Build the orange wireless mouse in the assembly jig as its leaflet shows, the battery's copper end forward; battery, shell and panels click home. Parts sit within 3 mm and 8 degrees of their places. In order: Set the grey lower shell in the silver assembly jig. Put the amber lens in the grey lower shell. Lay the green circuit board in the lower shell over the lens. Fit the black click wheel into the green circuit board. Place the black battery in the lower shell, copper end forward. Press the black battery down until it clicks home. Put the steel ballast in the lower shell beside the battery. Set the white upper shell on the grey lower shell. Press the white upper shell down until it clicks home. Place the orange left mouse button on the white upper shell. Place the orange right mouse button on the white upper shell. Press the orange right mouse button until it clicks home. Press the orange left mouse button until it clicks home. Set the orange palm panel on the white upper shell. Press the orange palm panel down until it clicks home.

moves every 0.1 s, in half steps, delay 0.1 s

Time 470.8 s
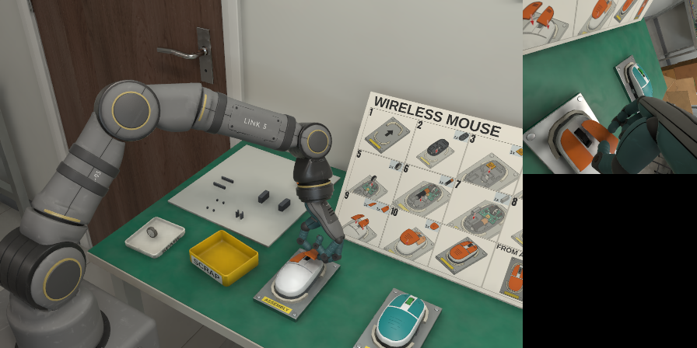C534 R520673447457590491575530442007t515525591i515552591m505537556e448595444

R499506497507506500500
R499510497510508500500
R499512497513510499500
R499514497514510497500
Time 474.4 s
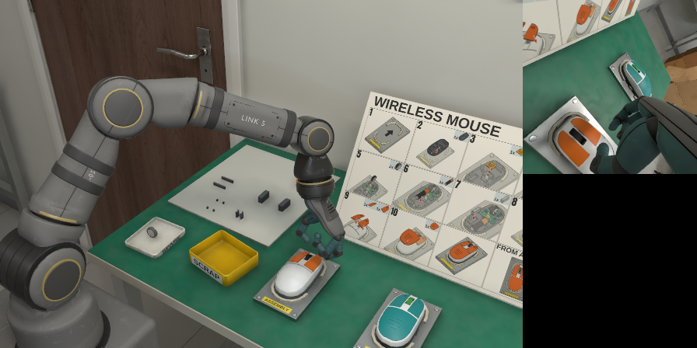C534 R520669447458591505571536439012t515522591i514557592m505536562e447591440

Rt535527496i501542503m498524538
Rt538542485i506551495m498568538
Rt522550474i507543488m499587514
R500500500t502544473i507524487m500570491
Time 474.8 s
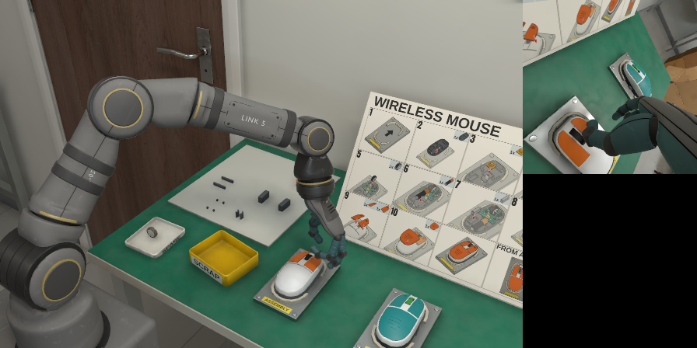C534 R520669447458591505571536439024t553550586i516601595m503573606e447591440

Rt493528480m501533484
Rt493512490i501500500m500508493
Rt496496503i496482514m500483510
Rt494483511i493453522m499443512
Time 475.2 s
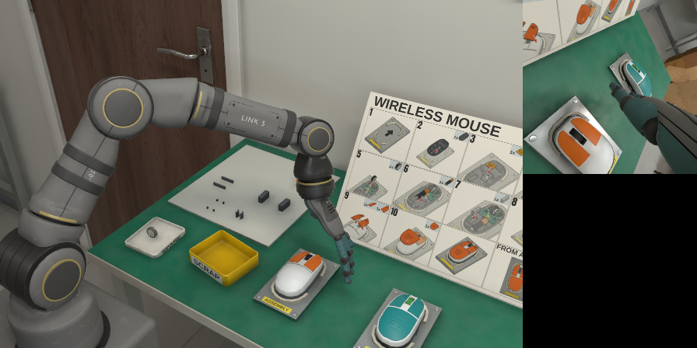C534 R520669447458591505571536439021t552585562i521615587m504623591e447591440

Rt485471512i494434517m501419485
Rt474463504i497444507m502432463
Rt474467495m502466460
Rt482478494i501486497m501492478
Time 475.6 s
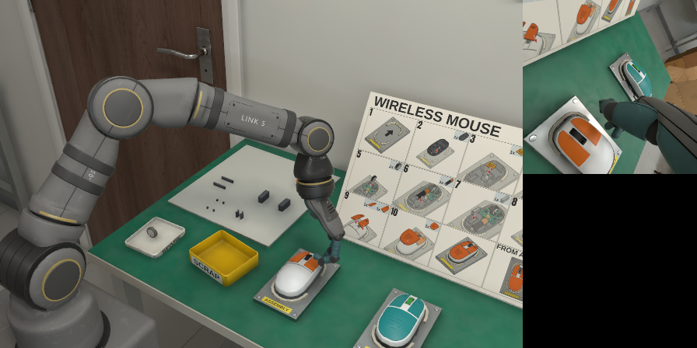C534 R520669447458591505571536439000t537561574i514557608m504545586e447591440

Rt491490497i500496499
Rt497497499i500498500m500499497
R502500501499500494500t497497499i500499500
R502502501497502486500i500496499m500500499
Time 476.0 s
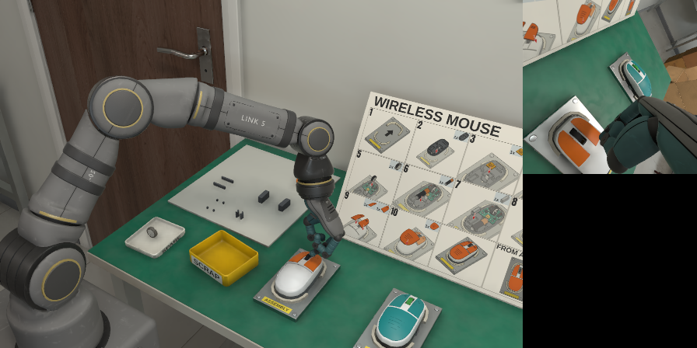C534 R520669447458591505571536439000t520540569i514544606m505537564e447591440

R502504504496504473500t499499499i500497499
R501506503495506465500t499499500i500498499
R502508504494506459500
R502510504493504457500i500501500
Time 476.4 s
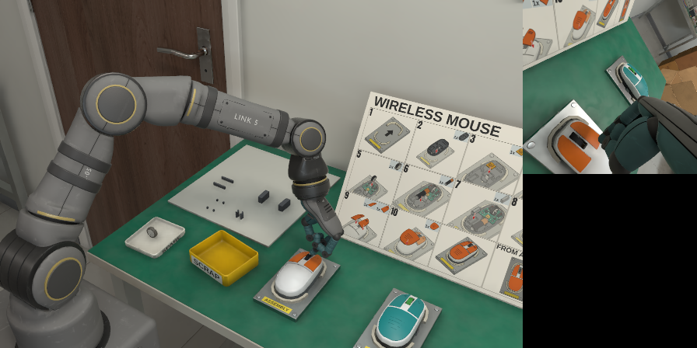C534 R521670447470595504574526437000t518537568i515539604m505537563e442589441

R502510504493504457500i500501501
R501510506495502458500i500501500
R499514504495502465500
R498520503497500476500i500501500
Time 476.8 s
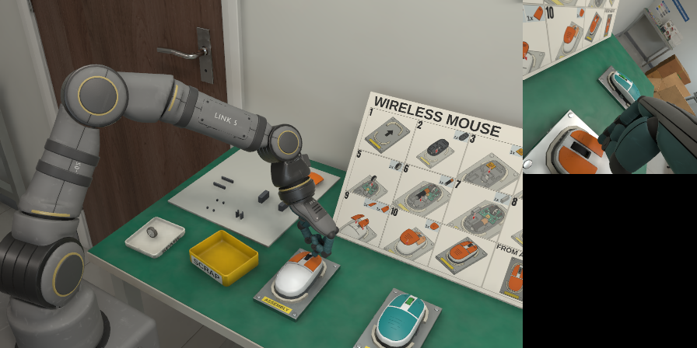C534 R522671447489599501576509435000t517537568i515539604m505537563e437588443

R496522502
R496520502
R494514501499500497500
R493508503
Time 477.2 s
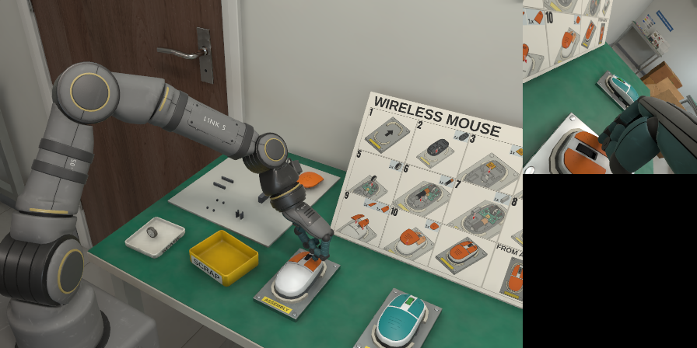C534 R522674448499600500576501435000t517537568i515540604m505537563e433589446

R493506503
R494510501i499503501
R497514501i499503501
R498518499i499503501
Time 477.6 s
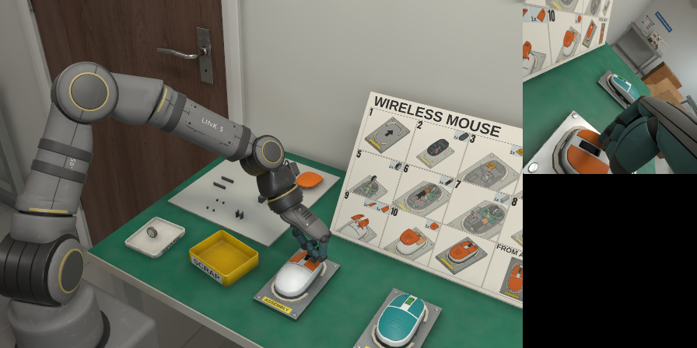C534 R521675448500600500576500435000t517537568i515540604m505537563e433589447

R498522499
R498524499
R497524501i499503501
R497524501i499503501
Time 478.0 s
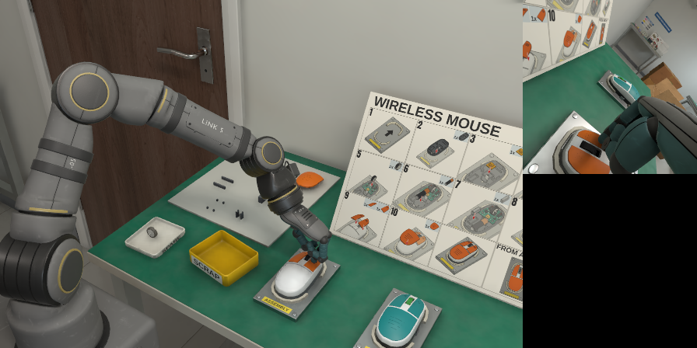C534 R521675448501600500576499435000t517537568i515539604m505537563e433590447

Ri499503501
hold
hold
hold
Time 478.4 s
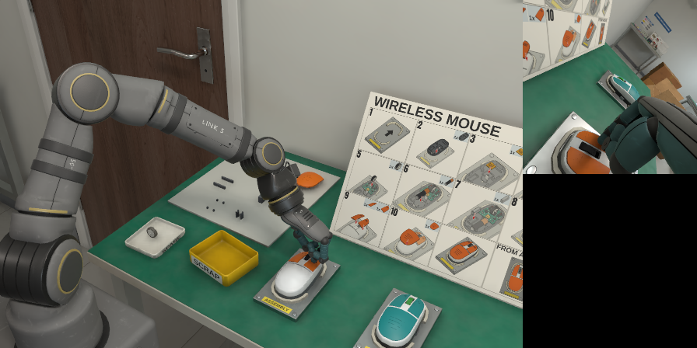C534 R522675448501600500576499435000t517537568i515538603m505537563e433590447

R493506503
R492488504i499505501
R482476512i499505501
R472470520i499504501
R464476529i500501501
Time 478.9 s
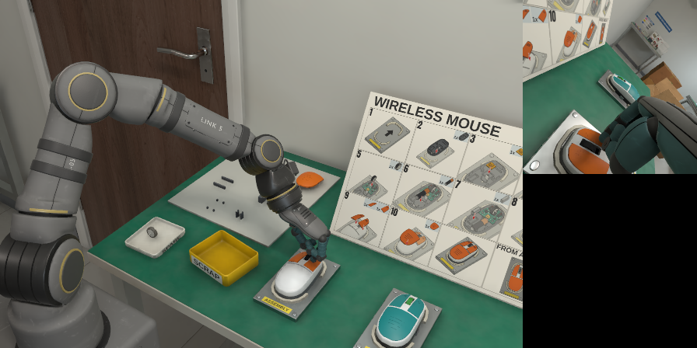C534 R520674449500600500576500435000t517537568i514542604m505537563e432589447

R463490530i500497500
R470508523
R482518512
R493520503
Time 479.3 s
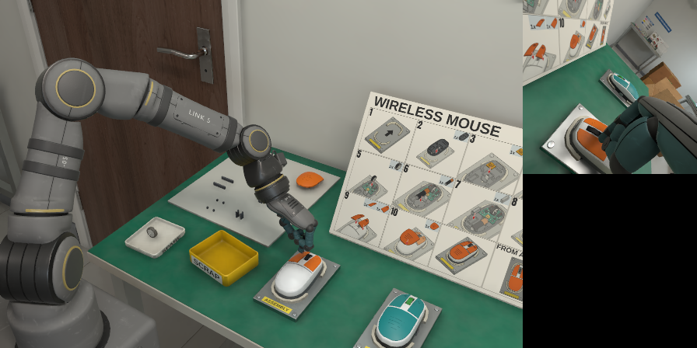C534 R514673453500600500576500435000t517537568i514540605m505537563e428587446

R501516498
R503510495
R504508493
R503508495
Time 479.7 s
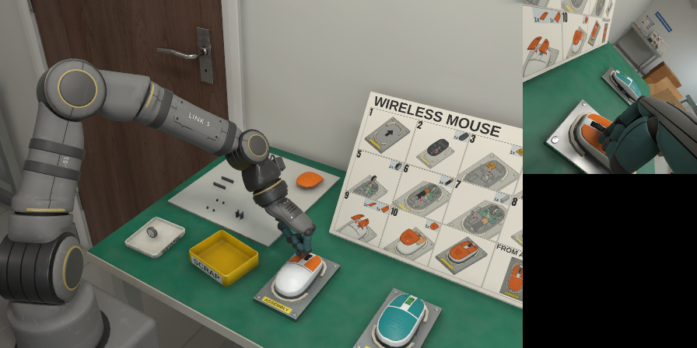C534 R515675452500600500576500435000t517537568i515539604m505537563e428588447

R501512498i500501500
R500516500
R500520500
R499522502i500502501
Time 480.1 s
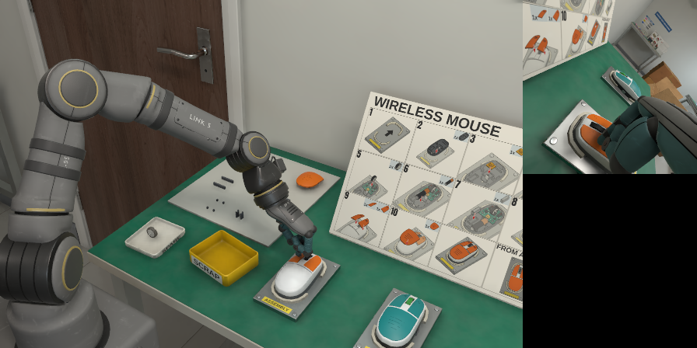C534 R515675452500600500576500435000t517536568i515536603m505537563e429588447

R499524502
Ri499504502
hold
Ri499507502
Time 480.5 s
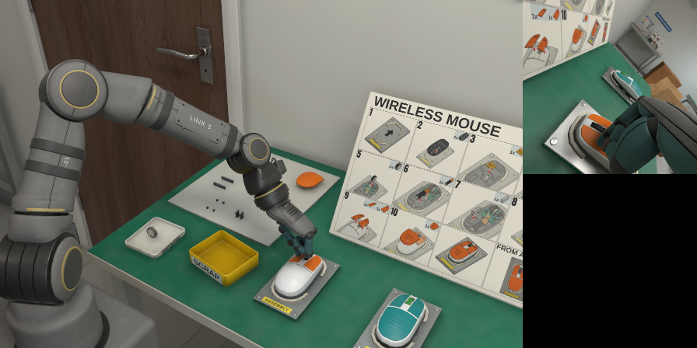C534 R515676452501600500576500435000t517536568i515534602m505537563e429589448

hold
Ri498508503
Ri498509503
R497516501i498510503
R497500501
R497478501i498510503
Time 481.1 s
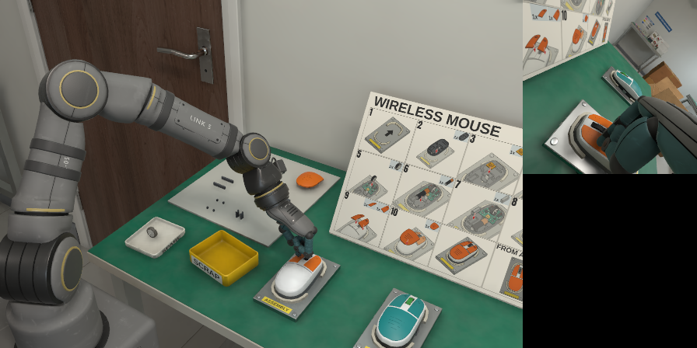C534 R515676452501600500576500435000t517536568i515535603m505537563e429589448

R498462499i498511503
R501450498i498511503
R501458498i499503501
Ri500499500
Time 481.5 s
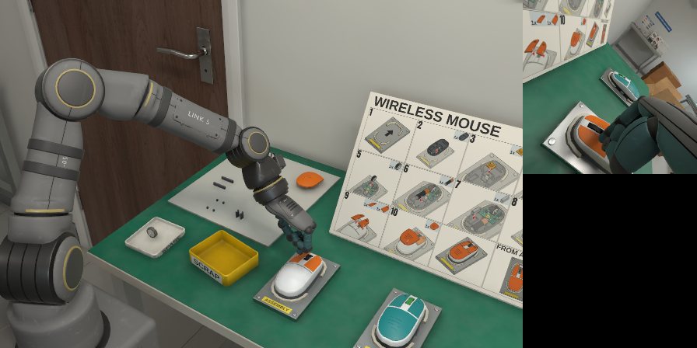C534 R514672452500600500576500435000t517537568i514542605m505537563e428587446

R500488500i501497499
hold
hold
Ri500499500
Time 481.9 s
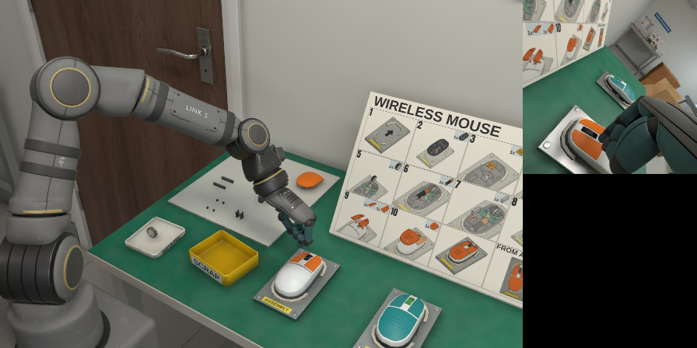C534 R515669452500600500576500435000t517537568i515541605m505537563e427586444

hold
Rt500500506i499507502m500500503
Rt499493524i499523504m499504519
Rt497473536i501536502m498524537
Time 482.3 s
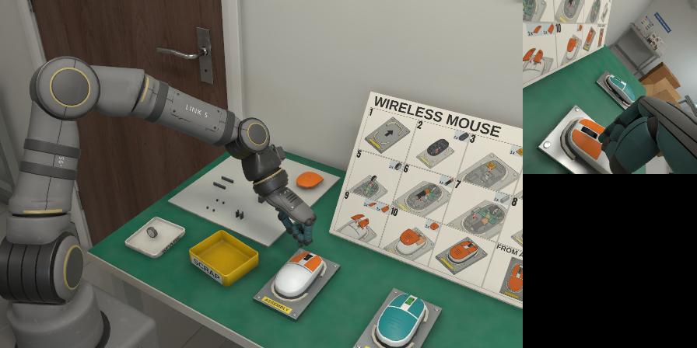C534 R515669452500600500576500435000t517537575i514547607m504536567e427586444

Rt496457530i502536499m499544538
Rt497460515i503530496m500545525
Rt498473501m499534508
Rt499488497i502512497m500518500
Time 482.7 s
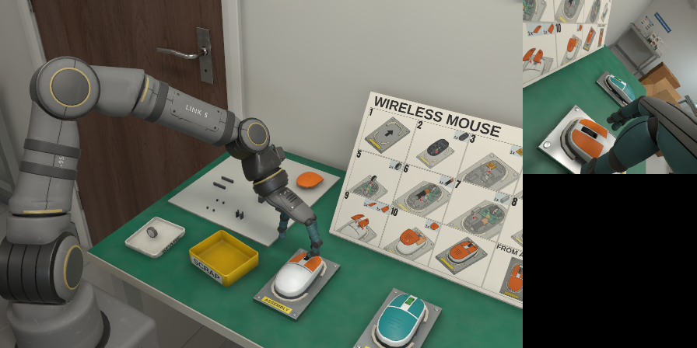C534 R515669452500600500576500435075t513495605i516584606m504582606e427586444

hold
hold
Rt500499500m500501500
hold
hold
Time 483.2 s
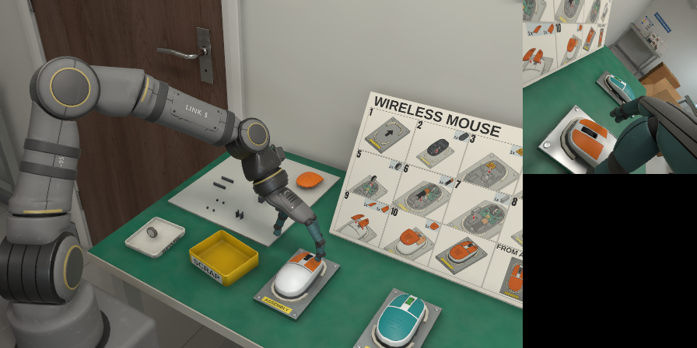C534 R515669452500600500576500435080t513489603i518589604m504590605e427586444

R503500514500490500500t500508501i500497501m500497500
R507500529500476500500t500509501i500495501m500495500
R509502552500460500500t500507501m500495500
R510502567500446500500i500494500m500495500
